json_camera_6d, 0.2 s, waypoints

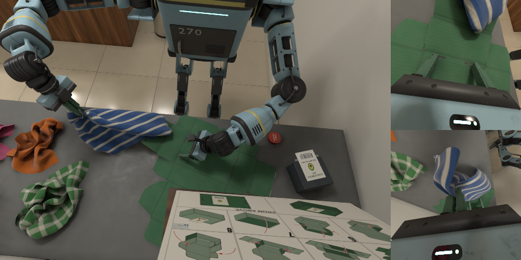R -412 -67 791, 32 54 78, 39 -83 41, 4. L -39 70 943, -65 10 75, 35 -84 42, 80. Base. Camera 896, 3 -44 -90
{"right": {"position": [-0.412, -0.067, 0.791], "rotation": [-0.863, -0.179, 0.472, 0.393, -0.825, 0.406], "gripper": 0.004}, "left": {"position": [-0.039, 0.070, 0.943], "rotation": [-0.669, -0.540, -0.510, 0.352, -0.835, 0.423], "gripper": 0.080}, "base": [0.000, 0.000, 0.000]}

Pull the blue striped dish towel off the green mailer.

{"right": {"position": [-0.413, -0.066, 0.791], "rotation": [-0.863, -0.180, 0.471, 0.393, -0.826, 0.405], "gripper": 0.000}, "left": {"position": [-0.039, 0.073, 0.952], "rotation": [-0.679, -0.535, -0.502, 0.352, -0.838, 0.417], "gripper": 0.080}, "base": [0.000, 0.000, 0.000]}
